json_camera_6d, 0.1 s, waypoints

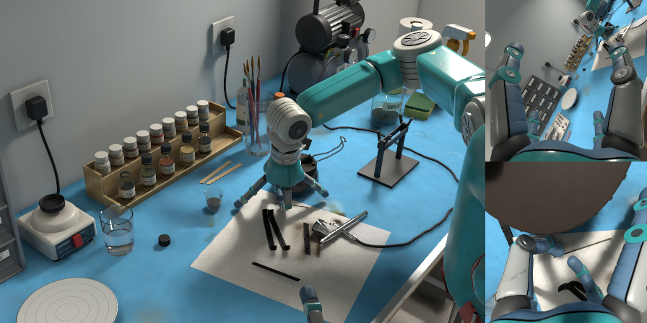R 81 88 1303, -3 78 63, 19 62 -76, 10, tips 0 -12 111, 96 0 108, 0 12 111, -93 0 111. L 55 192 612, -22 -48 85, 97 -1 24, 126, tips 0 73 123, 73 0 123, 0 -73 123, -73 0 123. Camera 787, 2 -84 -55
{"right": {"position": [0.081, 0.088, 1.303], "rotation": [0.981, -0.097, 0.168, 0.192, 0.620, -0.760], "gripper": 0.010, "thumb": [0.000, -0.012, 0.111], "index": [0.096, 0.000, 0.108], "middle": [0.000, 0.012, 0.111], "ring": [-0.093, 0.000, 0.111]}, "left": {"position": [0.055, 0.192, 0.612], "rotation": [0.108, -0.879, -0.465, 0.970, -0.009, 0.241], "gripper": 0.126, "thumb": [0.000, 0.073, 0.123], "index": [0.073, 0.000, 0.123], "middle": [0.000, -0.073, 0.123], "ring": [-0.073, 0.000, 0.123]}}

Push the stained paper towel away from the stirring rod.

{"right": {"position": [0.081, 0.089, 1.304], "rotation": [0.979, -0.101, 0.176, 0.201, 0.620, -0.759], "gripper": 0.010, "thumb": [0.000, -0.012, 0.111], "index": [0.097, 0.000, 0.109], "middle": [0.000, 0.012, 0.111], "ring": [-0.096, 0.000, 0.109]}, "left": {"position": [0.055, 0.192, 0.612], "rotation": [0.108, -0.879, -0.465, 0.970, -0.008, 0.242], "gripper": 0.126, "thumb": [0.000, 0.073, 0.123], "index": [0.073, 0.000, 0.123], "middle": [0.000, -0.073, 0.123], "ring": [-0.073, 0.000, 0.123]}}
